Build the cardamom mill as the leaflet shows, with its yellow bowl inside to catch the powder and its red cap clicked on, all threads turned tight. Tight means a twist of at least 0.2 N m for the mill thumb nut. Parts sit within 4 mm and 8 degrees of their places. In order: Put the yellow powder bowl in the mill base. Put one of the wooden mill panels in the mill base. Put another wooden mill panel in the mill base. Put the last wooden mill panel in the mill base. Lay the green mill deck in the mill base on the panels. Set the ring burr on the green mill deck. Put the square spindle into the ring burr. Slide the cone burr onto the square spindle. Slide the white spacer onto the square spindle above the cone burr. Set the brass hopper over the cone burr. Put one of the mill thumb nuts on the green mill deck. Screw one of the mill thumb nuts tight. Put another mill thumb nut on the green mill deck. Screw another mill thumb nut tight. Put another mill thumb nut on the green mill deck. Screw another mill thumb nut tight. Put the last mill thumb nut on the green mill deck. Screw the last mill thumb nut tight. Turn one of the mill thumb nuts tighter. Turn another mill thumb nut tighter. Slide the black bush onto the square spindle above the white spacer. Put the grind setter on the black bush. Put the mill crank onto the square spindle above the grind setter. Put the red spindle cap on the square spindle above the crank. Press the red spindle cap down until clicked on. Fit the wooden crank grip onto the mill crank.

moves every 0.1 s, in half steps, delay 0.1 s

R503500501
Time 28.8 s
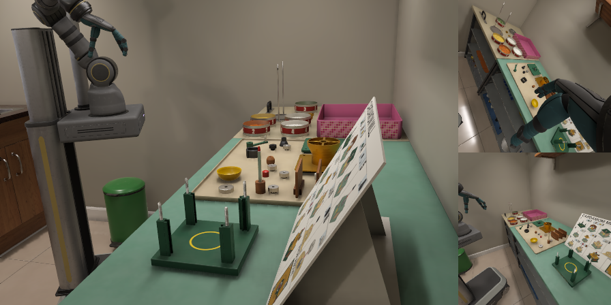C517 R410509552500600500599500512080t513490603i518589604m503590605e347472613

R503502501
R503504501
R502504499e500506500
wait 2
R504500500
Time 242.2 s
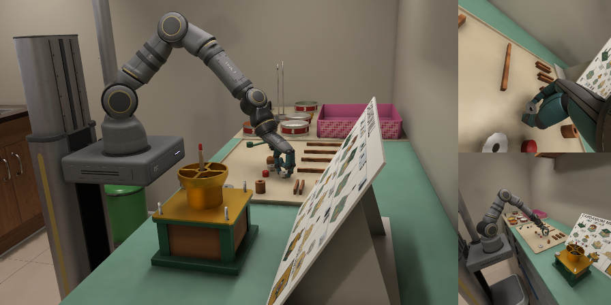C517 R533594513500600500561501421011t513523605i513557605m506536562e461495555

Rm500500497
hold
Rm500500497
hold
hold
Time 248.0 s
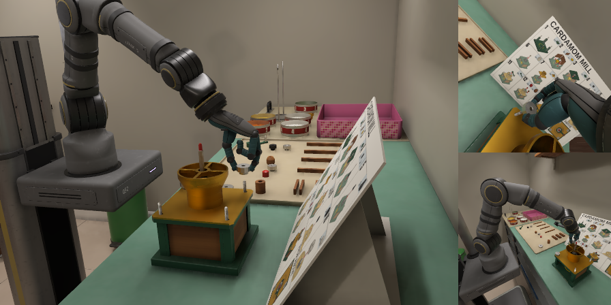C517 R504561434500600500596500472011t513523604i513556605m506538552e421483482

R500512500t502510498
R500512500502500499500
R500512500
R500512500
R500512500
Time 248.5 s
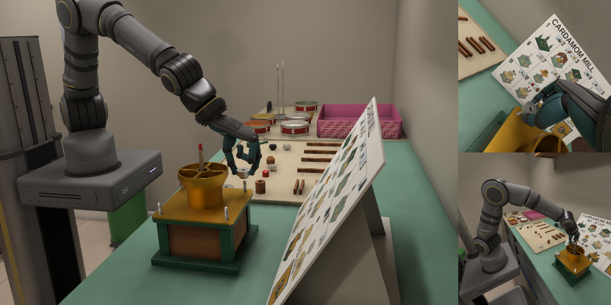C517 R504563434500600500596500472011t514523604i513556605m506538552e421484481

R502512499
R502512499
R501512502
R501512502
R500510500
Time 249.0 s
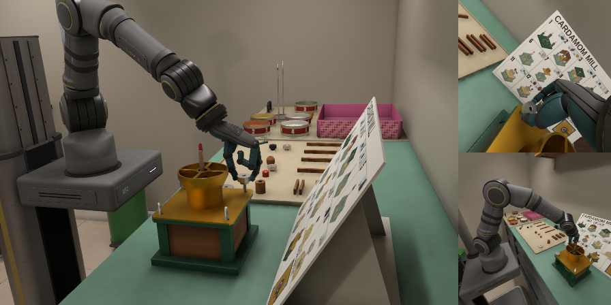C517 R504567434500600500596500472011t514523605i513556605m506538552e421484480

R500512500
R500512500
R500512500
R500510500
R500508500
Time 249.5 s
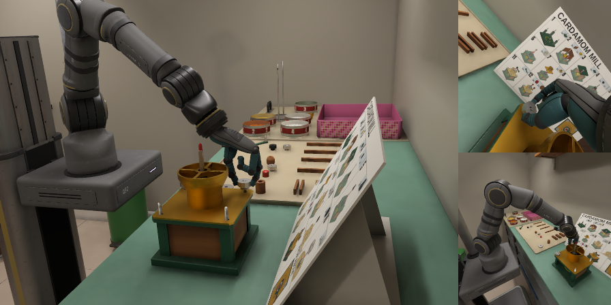C517 R504569435500600500596500472011t514523605i513556605m506538552e422485479

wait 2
Rt500507498i501492498
Rt500502499i500497499
Rt500499500i500501500
Rt500499500i500501500
Rt500498500i500502500
Rt500497500i500502500
Rt500493500i500506500m500499502
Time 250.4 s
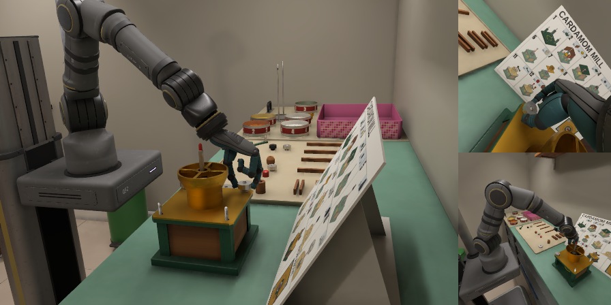C517 R504570435500600500596500472014t514522604i513559605m506538552e422485478

Rt500493500m500499505
Rm500498506
Ri500501500m500499506
Rm500500505
Rt500499500
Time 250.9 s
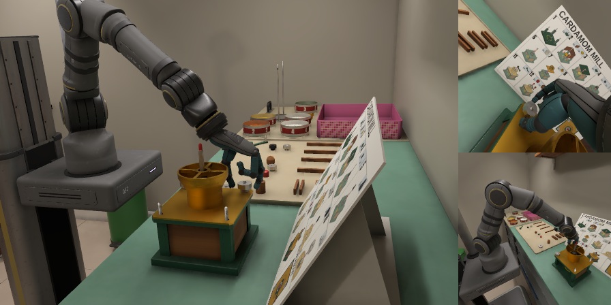C517 R504570435500600500596500472023t513515604i513565605m506536559e422485478

Rt499499500m500500502
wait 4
Rm500500501
R503500501
hold
hold
hold
R504498498
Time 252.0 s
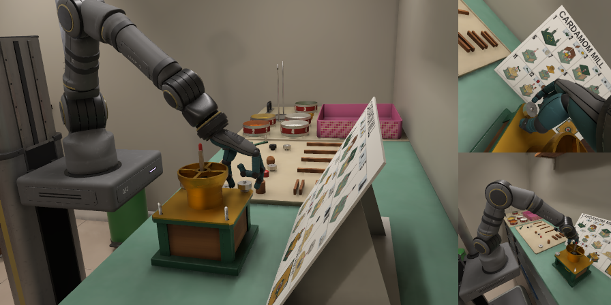C517 R504571435500600500596500472024t513514604i513564605m506536563e422485478

R509496500
R518496504
R526498512
R530500512
R531502509t500501500
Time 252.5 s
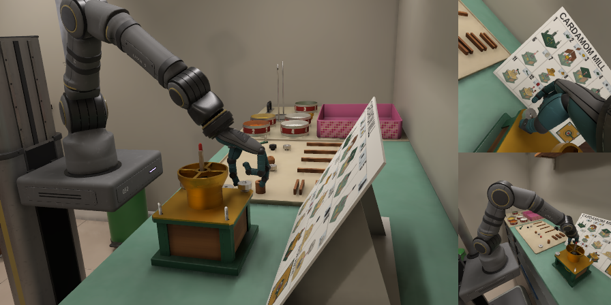C517 R507570436500600501596500472025t512513604i513564605m506536563e424486479

R532500497
R529500486t500504500
R521500474t500505500
R511500468t498506500
R495500464t495506499
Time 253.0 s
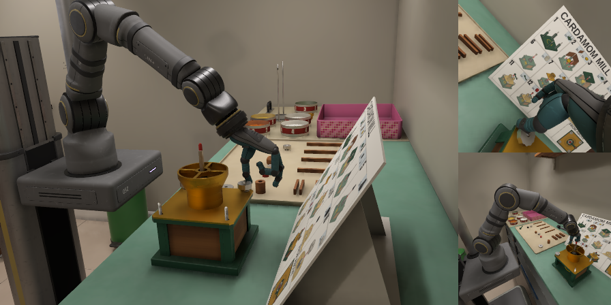C517 R513570435500600501596500472026t518512605i513564605m506536563e428488477

R482500464t492504499
R471502474t490500500
R465504488t491495500
R467504505t493492501
R472502516t497489501
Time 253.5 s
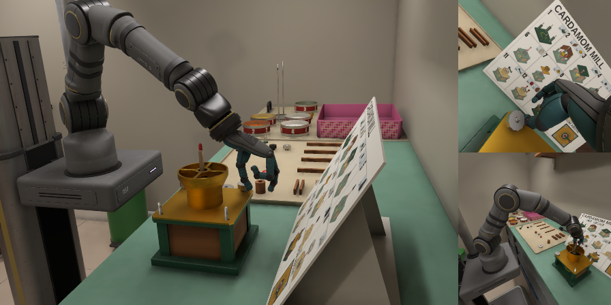C517 R509570429500600500596500471015t509523603i513564605m506536563e427489475

R480500523t500489501
R492500529t503491501
R504500527t504495501
R514500524t505498501
R521500516t504502500
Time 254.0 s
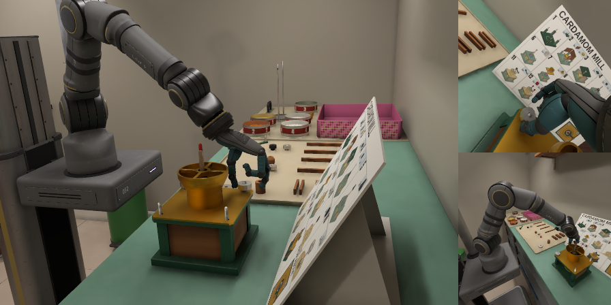C517 R507570434500600500596500472027t509510604i513564605m506536563e424486478

R527500509t503505500
R529500499
R527500487t500505499
R521500474t500506499
R512500467t498507499
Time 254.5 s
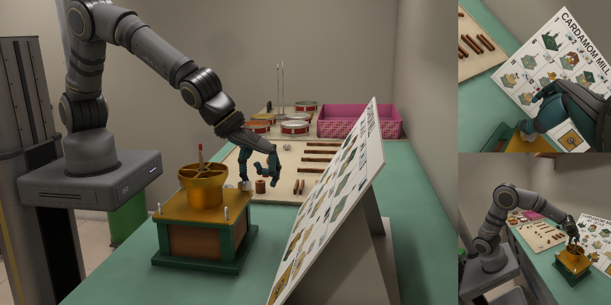C517 R513570436500600501596500472027t516510605i513564605m506536563e428488478

R497500463t495506500
R483500466t493504500
R470502477t491500500
R465502488t492495500
R466504504t494491501
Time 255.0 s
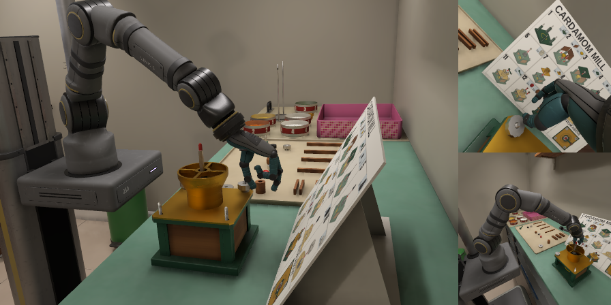C517 R512570430500600500596500471014t514523603i513564605m506536563e428490475

R471502514t497489501
R481502525t500489501
R492500529t503491501
R503500528t504494501
R513500525t505497501
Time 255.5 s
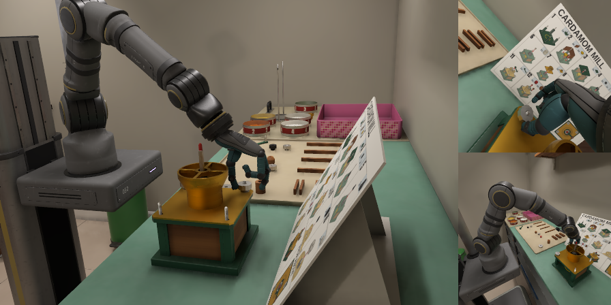C517 R506570433500600500596500472026t507512604i513564605m506536563e424487477

R522500518t504502500
R527500509t502504500
R530500496t501505500
R527500487
R521500474t500506499
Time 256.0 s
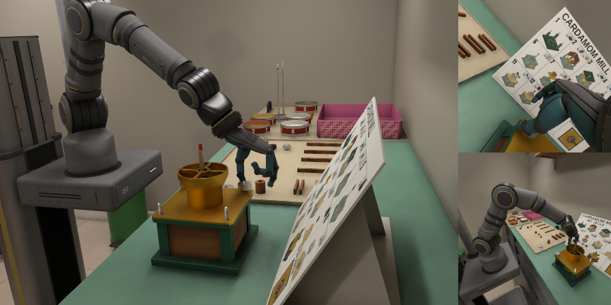C517 R511571437500600501596500472028t513509605i513564605m506536563e427487478

R512500467t498507499
R497500463t495507499
R482500464t492504500
R470502475t491500500
R465504488t492495500
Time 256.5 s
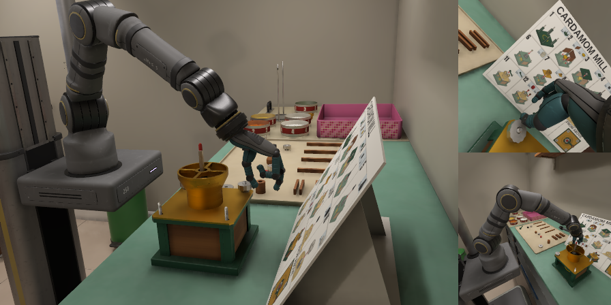C517 R513570431500600500596500471016t517521603i513564605m506536563e429490475

R467504505t494491501
R472502516t497489501
R483500524t500489501
R491500527t503491501
R498500519t504495501
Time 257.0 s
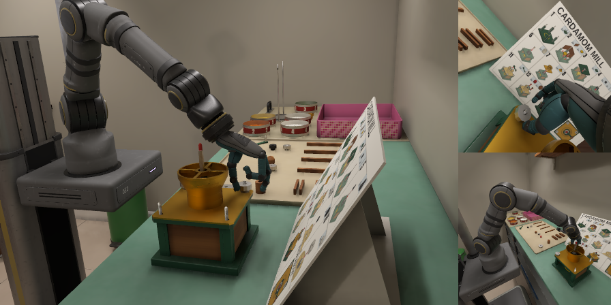C517 R507571432500600500596500472025t507513604i513564605m506536563e424487476

Rt505498501
Rt504502500
Rt502504500
hold
hold
R506498508t501503500
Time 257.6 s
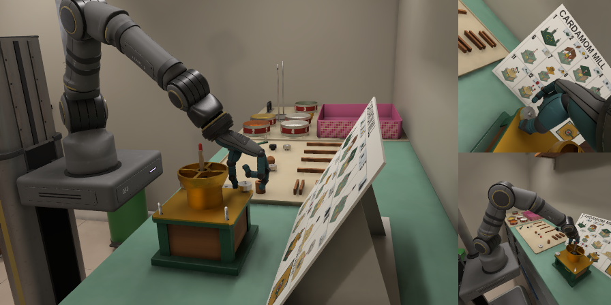C517 R506571434500600500596500472026t512512605i513564605m506536563e424486477

R513498516
R521500516
R530500510t501504499
R532500497
R530500487t501506499
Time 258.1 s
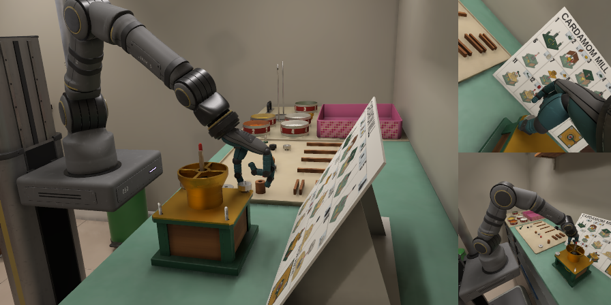C517 R510571437500600501596500472027t513511605i513564605m506536563e426487478

R521502474t500507499
R511500468t498506500
R495500464t496505500
R483500466t494502500
R473502478t492498500
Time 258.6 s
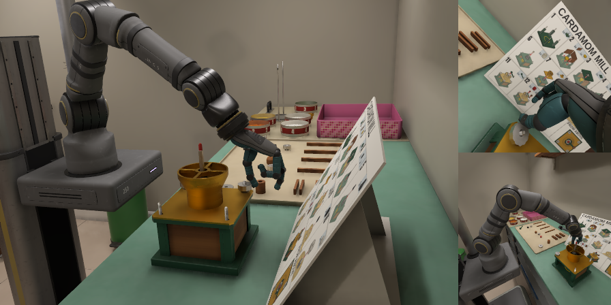C517 R514570432500600501596500471018t518519604i513564605m506536563e429490476

R468504489t493494501
R467504505t495491501
R471504514t498489501
R481502525t500489501
R491500527t502490501
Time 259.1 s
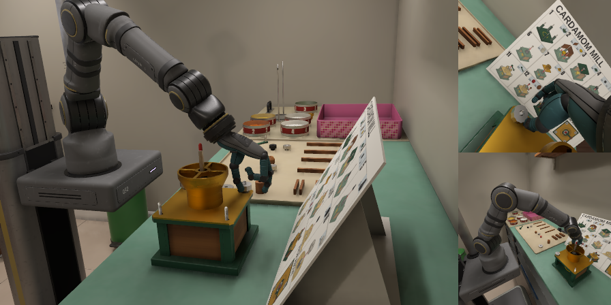C517 R508571430500600500596500471019t508519604i513564605m506536563e425488475

R497500521t504493501
R500500509t505498501
Rt503503500
Rt502504500
hold
R503500501t501503500
R506500508t501504499
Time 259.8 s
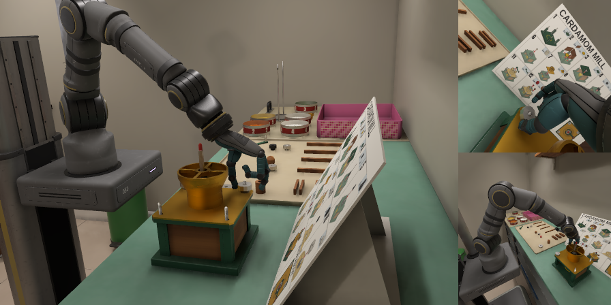C517 R506571434500600500596500472026t512511605i513564605m506536563e424487477

R514500515
R521500516
R527500513t501504500
R524500517t501505500
R515500521t500506500
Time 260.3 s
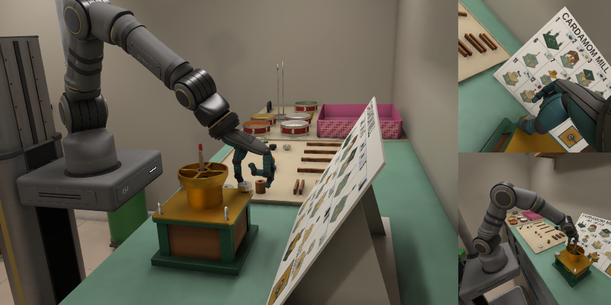C517 R510571437500600500596500472026t513512604i513564605m506536563e426487478

R489500514t500503500
R466500499499500498500t499499500
R455500478498500492500
R461500466496500487500
R477500471
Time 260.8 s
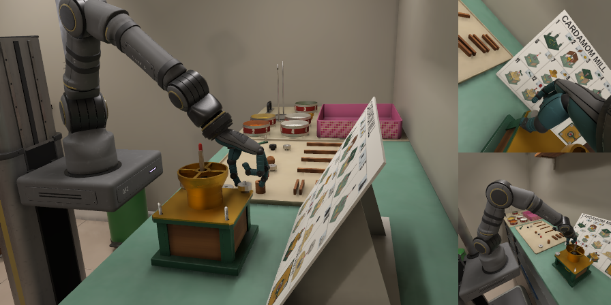C517 R506571437503600500596497472023t513515604i513564605m506536563e423485479

hold
hold
hold
Rt500502500i500498500
Rt500507499i500494499m500500499
Rt500502500i500499500m499500500
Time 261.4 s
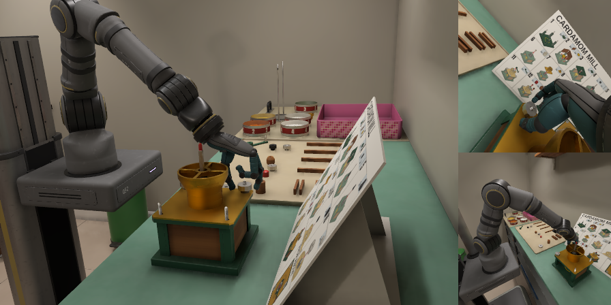C517 R504571435506600498596493472022t513515604i513563605m506536563e419485477

Rt500507499i500493499m500500499
Rt501515497i502485497m500500497
Rt500503501i500497501m500501500
Rt500497501i500502501m500500501
Rt501513496i501486496m500500501
Rt503529488i504471487m500500497
